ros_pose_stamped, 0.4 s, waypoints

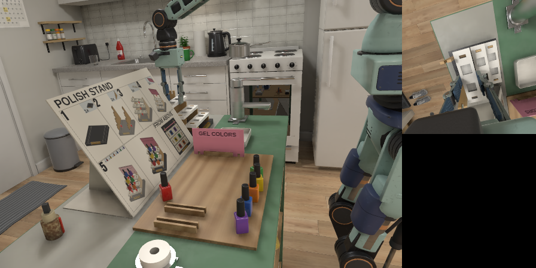R 706 -67 130, 0 0 -100, -100 2 0, 41. Base. Camera 271 905 376, 31 -88 -35, -95 -30 -8
pose: {position: {x: 0.7059, y: -0.0670, z: 0.1299}, orientation: {x: -0.701, y: 0.713, z: -0.001, w: 0.000}}
gripper: {position: 0.0413}
base: {forward: 0.0000, left: 0.0000, turn_left: 0.000}

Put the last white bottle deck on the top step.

pose: {position: {x: 0.7059, y: -0.0670, z: 0.1199}, orientation: {x: -0.697, y: 0.717, z: -0.002, w: -0.001}}
gripper: {position: 0.0325}
base: {forward: 0.0000, left: -0.0003, turn_left: 0.000}
